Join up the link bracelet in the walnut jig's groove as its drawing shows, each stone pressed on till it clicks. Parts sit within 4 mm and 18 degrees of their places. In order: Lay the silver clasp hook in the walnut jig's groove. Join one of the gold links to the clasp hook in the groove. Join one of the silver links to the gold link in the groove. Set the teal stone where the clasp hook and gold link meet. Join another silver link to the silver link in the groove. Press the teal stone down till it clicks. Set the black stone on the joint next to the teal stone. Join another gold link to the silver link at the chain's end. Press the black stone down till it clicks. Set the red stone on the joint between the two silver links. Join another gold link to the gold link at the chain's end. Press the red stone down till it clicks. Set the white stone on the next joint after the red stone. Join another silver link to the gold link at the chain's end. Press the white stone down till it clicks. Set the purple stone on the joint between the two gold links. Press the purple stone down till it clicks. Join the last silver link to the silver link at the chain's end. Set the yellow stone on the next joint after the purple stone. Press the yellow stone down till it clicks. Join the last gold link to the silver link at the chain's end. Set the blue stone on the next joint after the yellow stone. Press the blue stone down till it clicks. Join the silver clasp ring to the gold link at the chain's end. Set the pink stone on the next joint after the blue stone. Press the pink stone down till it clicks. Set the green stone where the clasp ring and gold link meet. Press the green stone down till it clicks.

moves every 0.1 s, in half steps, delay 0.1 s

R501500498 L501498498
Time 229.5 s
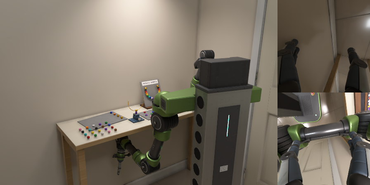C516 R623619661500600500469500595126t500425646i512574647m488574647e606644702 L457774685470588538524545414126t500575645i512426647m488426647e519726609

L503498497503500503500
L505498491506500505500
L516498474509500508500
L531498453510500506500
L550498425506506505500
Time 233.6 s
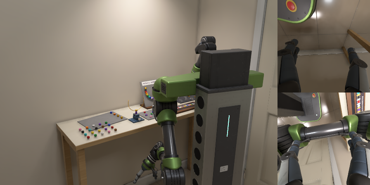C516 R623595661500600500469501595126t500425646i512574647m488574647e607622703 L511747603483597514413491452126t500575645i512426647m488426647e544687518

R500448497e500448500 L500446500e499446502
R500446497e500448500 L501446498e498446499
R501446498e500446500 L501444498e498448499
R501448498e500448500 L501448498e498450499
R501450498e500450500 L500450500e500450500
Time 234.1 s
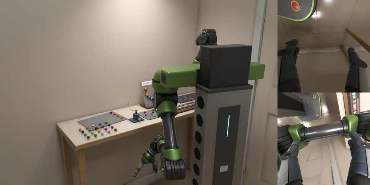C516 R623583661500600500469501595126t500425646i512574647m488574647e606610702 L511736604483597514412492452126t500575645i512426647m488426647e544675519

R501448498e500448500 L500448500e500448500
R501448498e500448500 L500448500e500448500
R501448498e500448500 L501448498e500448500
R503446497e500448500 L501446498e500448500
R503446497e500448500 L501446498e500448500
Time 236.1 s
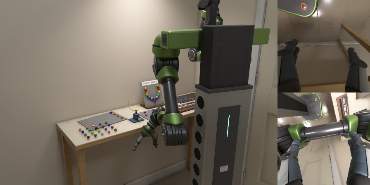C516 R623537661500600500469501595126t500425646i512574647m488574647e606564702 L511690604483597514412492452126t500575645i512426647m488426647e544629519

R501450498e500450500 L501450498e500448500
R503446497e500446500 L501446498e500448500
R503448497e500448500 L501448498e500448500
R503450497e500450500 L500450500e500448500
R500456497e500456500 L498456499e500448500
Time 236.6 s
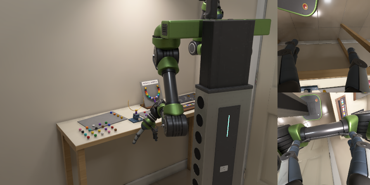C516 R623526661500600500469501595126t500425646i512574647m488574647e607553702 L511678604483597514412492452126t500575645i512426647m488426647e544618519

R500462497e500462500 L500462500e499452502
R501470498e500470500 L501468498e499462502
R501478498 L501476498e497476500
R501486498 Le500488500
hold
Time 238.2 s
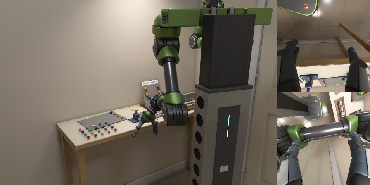C516 R622514661500600499469501595126t500425646i512574647m488574647e606540702 L511666604483597514412492452126t500575645i512426647m488426647e544603519

R503438497e500440500 L501438498e500450500
R501438498e500440500 L501438498e500450500
R501444498e500444500 L501442498e500450500
R501448498e500450500 L500448497e500450500
R503448497e500450500 L498448499e500450500
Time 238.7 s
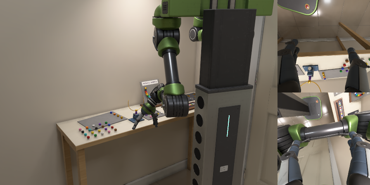C516 R622501661500600500469501595126t500425646i512574647m488574647e606527702 L511654604483597514412492452126t500575645i512426647m488426647e544592518

R503448497e500448500 L501448498e500450500
R503450497e500450500 L501450498e499450502
R503448497e500450500 L501448498e497450500
R501450498e500450500 L501450498e500450500
R501450498e500452500 L501450498e500450500
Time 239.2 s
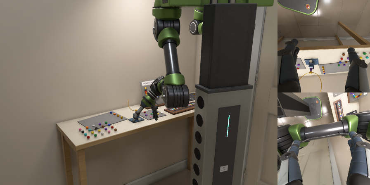C516 R623491661500600500469501595126t500425646i512574647m488574647e606518702 L511643604483597514413491452126t500575645i512426647m488426647e544583518

R501450498e500450500 L501450498e500450500
R501450496e500452500 L501450498e500450500
R501448496e500450500 L501448498e500450500
R503448497e500450500 L501448498e500450500
R503448497e500448500 L501448498e500450500
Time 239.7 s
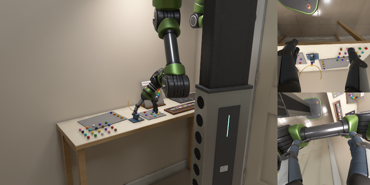C516 R622480661500600500469501595126t500425646i512574647m488574647e606507702 L511633604483597514412492452126t500575645i512426647m488426647e544572518

R501450498e500450500 L500448497e500450500
R501450498e500452500 L501450498e500450500
R501450498e500452500 L501450498e500450500
R503448497e500450500 L501450498e499450502
R503450497e500450500 L501450498e500450500
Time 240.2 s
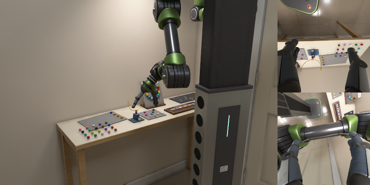C516 R622469661500600500469501595126t500425646i512574647m488574647e606496702 L511621604483597514412492452126t500575645i512426647m488426647e544561518

R503450497e500450500 L501450498e500450500
R503454497e500456500 L501454498e500450500
R503462497e500462500 L501460498e500450503
R503472497 L501472498e500464503
L501484498
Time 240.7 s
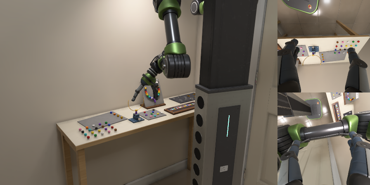C516 R623459661500600500469501595126t500425646i512574647m488574647e607486702 L511612604483598514412492452126t500575645i512426647m488426647e544550519

hold
hold
hold
L500498497
hold
hold
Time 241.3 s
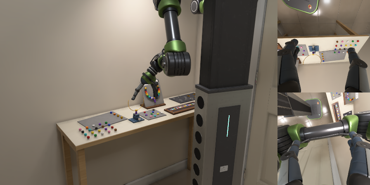C516 R623458661500600500469501595126t500425646i512574647m488574647e607484702 L511610604483598514412492452126t500575645i512426647m488426647e544547519

hold
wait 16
R497500497497502500500t500502500i500498500m500498500 L502496501t500497500i500503500m500503500
R493504499492504504500t500511500i500489500m500489500 L503492503500502500500t500489500i500511500m500511500
R480516502478512508500t500512500i500488500m500488500 L505490512498504499500t500488500i500512500m500512500
R468528507460522513500t500511499i500489499m500489499 L509488521498506499500t500489500i500511500m500511500
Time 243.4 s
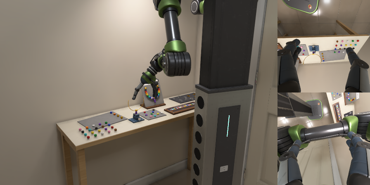C516 R622459661499600497470503595118t500432646i512566647m488566647e607485702 L511610604483598514412492453117t500568646i512433647m488433647e544548519

R449540517442534519500t500501500i500500499m500500499 L513488534498510496500t500498500i500501500m500501500
R434550529429544526500t500504501i500497501m500497501 L517488543497512495500t500496501i500503501m500503501
R427556541422550531500t500502500i500499500m500499500 L517488548495514493500t500499500i500501500m500501500
R424560551419556534500t500506501i500495501m500495501 L519488549495514493500t500496500i500504500m500504500
R424560559421560535500t500504500i500496500m500496500 L519490549495516493500t500497500
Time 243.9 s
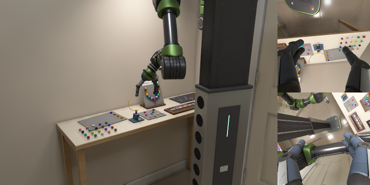C516 R608468665477586454494546589102t500440646i512559647m488559647e620510701 L514607613488598513408494460103t500560646i512440647m488440647e541553525

R425562565421562535500t500500499i500499499m500499499 L520492548496516492500t500499499i500501499m500501499
R430566572424564535500t500501500i500499500m500499500 L518492547496516492500t500498500i500501500m500501500
R431570576425564534500t500498499i500501499m500501499 L517492548495514493500t500501500i500499500m500499500
R438576581426566532500i500501500m500501500 L517494551497514495500t500501500
R442580585426568529500 L517496551497514495500
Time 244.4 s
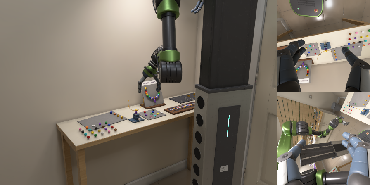C516 R591481680433540437509588546098t500442646i512557647m488557647e635545681 L518606624494599510404497471099t500558646i512442647m488442647e539560536

R451588587427570528500 L517498551495516493500
R459596586428570523500 L516500550495516493500
R469608584431572520500 L516500550494516495500
R479616581431572518500 L517502548494514495500
R491626573432572513500 L519502549494514495500
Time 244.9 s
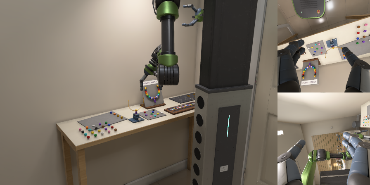C516 R580501701404497471500599490100t500441645i512558647m488558647e640567647 L522606635500600507401501483100t500559646i512442647m488442647e538566548

R502632567433572509500 L519504549495516493500
R515640557432572503500 L517506551495516493500
R526644547435570500500 L517506551494516495500
R537646534436568496500 L517508551495514496500
R548646524437566491500 L517508548495514496500
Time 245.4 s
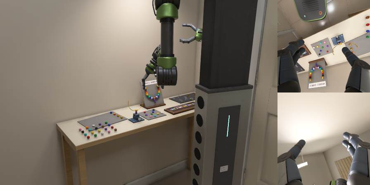C516 R583534717406494533476580445100t500441645i512558647m488558647e645571606 L526607648505600501400505495100t500559646i512442647m488442647e537570564

R557644513438564490500 L515508541495512496500
R566642503441562487500 L511508533495510496500
R572640492440560484500 L509508521
R577638483439558483500 L505508512
R580632473440556481500 L503506503500502500500
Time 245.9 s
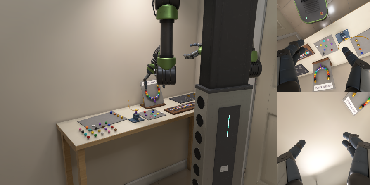C516 R596564719428523565455556431100t500441645i512558647m488558647e650568589 L528609655507600498400507501100t500559646i512442647m488442647e538571571

R583628463439554480500
R583624454438552477500
R582620446437550479500
R578614438436550477500
R575610429434548476500
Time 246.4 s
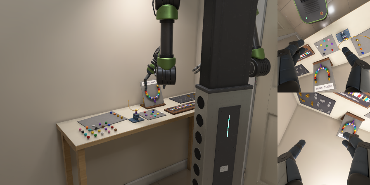C516 R617595709465567566432530433100t500441645i512558647m488558647e658564581 L529610655507600498400507502100t500559646i512442647m488442647e538571572

R567604420430546475500
R558596413428546477500
R547584404426544477500
R537570400426542480500
R523550407432536482500
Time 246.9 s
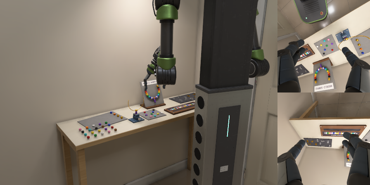C516 R629615691494594533416513447100t500441645i512558647m488558647e659566587 L529610655507600498400507502100t500559646i512442647m488442647e538571572

R510532422443528487500
R502518447461518491500
R500508472475512495500
R500502487
hold
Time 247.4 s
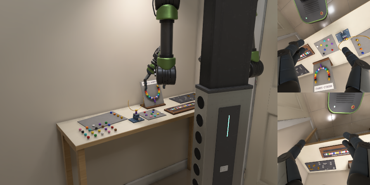C516 R632621677505600499409505459100t500441645i512558647m488558647e655569595 L529610655507600498400507502100t500559646i512442647m488442647e538571572

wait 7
L500498497
hold
hold
hold
B502498502
B508492509
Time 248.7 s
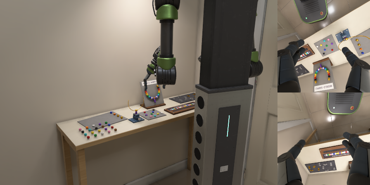C516 R632621677505600498409504459100t500441645i512558647m488558647e655569596 L529610655507600498400507502100t500559646i512442647m488442647e538571572

R501500498 L501498498 B517483519
B526474529
B534467537
B541462543
B545458548
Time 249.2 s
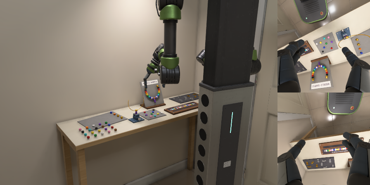C516 R630621691506600499412505452100t500441645i512558647m488558647e660569613 L529609661507600499400507494100t500559646i512442647m488442647e545571580

B547456550
B548456551
B546458549
B542461546
B536466540
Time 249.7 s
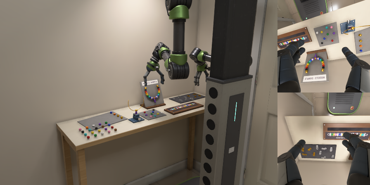C516 R622621728505600500423504437100t500441645i512558647m488558647e665569655 L528609680507600499403507476100t500559646i512442647m488442647e559571602

B529472532
B521479523
B512488514
hold
hold
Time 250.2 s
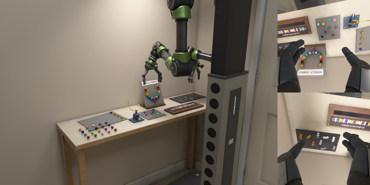C516 R614621749506600500430504429100t500441645i512558647m488558647e665569680 L526609690507600500406507466100t500559646i512442647m488442647e565571615

hold
hold
hold
hold
hold
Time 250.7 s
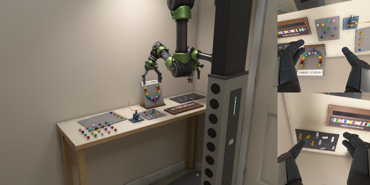C516 R614621747506600501430504429100t500441645i512558647m488558647e665569680 L526609688507600501406507466100t500559646i512442647m488442647e564571615

hold
hold
hold
R501496498t500507500i500493500m500493500
Rt500513500i500488500m500488500
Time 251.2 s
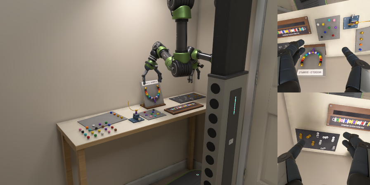C516 R614621748506600500430504429100t500441645i512558647m488558647e665569680 L526609689507600500406507466100t500559646i512442647m488442647e565571615

R501502506500498500500t500513500i500488500m500488500
R501508508t500513494i500488495m500488495
R503516513499496502500t500512488i500488489m500488489
R504524514499496502500t500513485i500487485m500487485
R503530515499496502500t500511490i500489489m500489489
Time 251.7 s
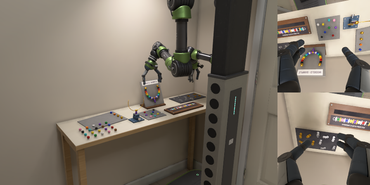C516 R614622749505600500431504428063t500460640i512540642m488540642e664569680 L526609689507600500406507466100t500559646i512442647m488442647e565571615

R504532517499496502500t500511495i500489494m500489494
R503534518499494502500t500510498i500490498m500490498
R503534518499494502500t500506499i500494499m500494499
R502536520499494502500t500506500i500495500m500495500
R503538518t500501500i500499500m500499500
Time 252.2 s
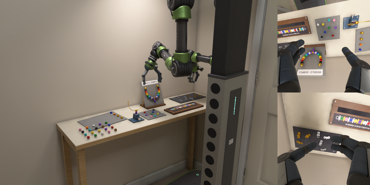C516 R614629753504600499434502425031t500476630i512524631m488524631e662569680 L526609689507600500406507466100t500559646i512442647m488442647e564571615

R503540518500494500500t500503499i500498499m500498499
R503540518500494500500t500503500i500497500m500497500
R503542518499494502500t500502499i500499499m500499499
R503544518499494502500t500503499i500498500m500498500
R503546518t500501500i500499500m500499500
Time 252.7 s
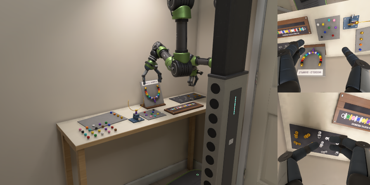C516 R615638758504600498437501423023t500480629i512520630m488520630e658570682 L526609689507600500406507466100t500559646i512442647m488442647e564571615

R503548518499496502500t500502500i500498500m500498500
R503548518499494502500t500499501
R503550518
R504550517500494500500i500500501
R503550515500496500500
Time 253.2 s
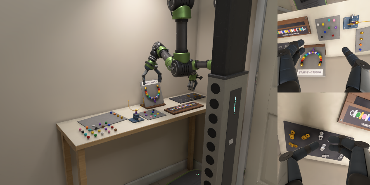C516 R615649762503600496440499420021t500481629i512518630m488518630e655571685 L526609689507600500406507466100t500559646i512442647m488442647e564571615

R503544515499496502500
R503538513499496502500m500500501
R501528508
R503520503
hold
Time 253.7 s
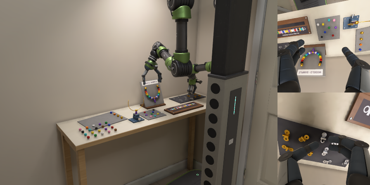C516 R615659765503600495443498418021t500480629i512519631m488518631e651572689 L526609689507600500406507466100t500559646i512442647m488442647e564571615

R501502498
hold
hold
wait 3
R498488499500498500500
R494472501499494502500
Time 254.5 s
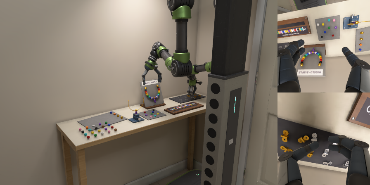C516 R615660766503600496443498418021t500480629i512519631m488518631e651572689 L526609689507600500406507466100t500559646i512442647m488442647e564571615

R481446505495486503500
R467424509492478506500
R450406513487468510500
R443398515484460510500
R443410515482460509500
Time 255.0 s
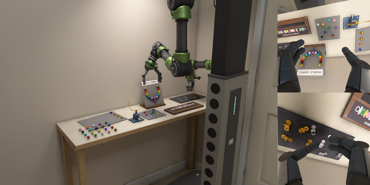C516 R609646767500600490456491411021t500480629i512519631m488518631e651572689 L526609689507600500406507466100t500559646i512442647m488442647e564571615

R452430514484466507500
R467462509488476505500
R481486505
R493500499496494502500
hold
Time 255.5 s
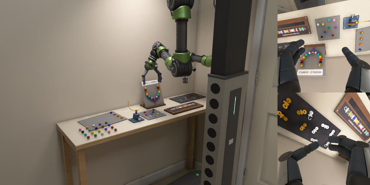C516 R600635770499598481475481405021t500480629i512519631m488518631e647572694 L525609689507600500406507466100t500559646i512442647m488442647e565571615

hold
hold
hold
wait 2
R503494503502498501500
R508494506503496503500
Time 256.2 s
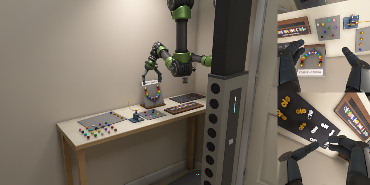C516 R600635770499598480476480405021t500480629i512519631m488518631e647572694 L526609689507600500406507466100t500559646i512442647m488442647e565571615

R523510516509488505500
R538536529512480507500
R557570545515472513500
R567592554518466515500
R567602554519468518500
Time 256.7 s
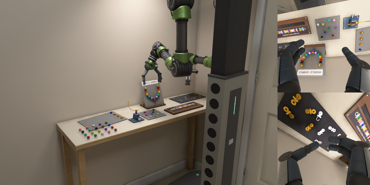C516 R608645777494599487493487401021t500480629i512519631m488518631e649572691 L526609689507600500406507466100t500559646i512442647m488442647e565571615

R558598546516472516500
R540580533512480510500
R525556521509488505500
R512530507
hold
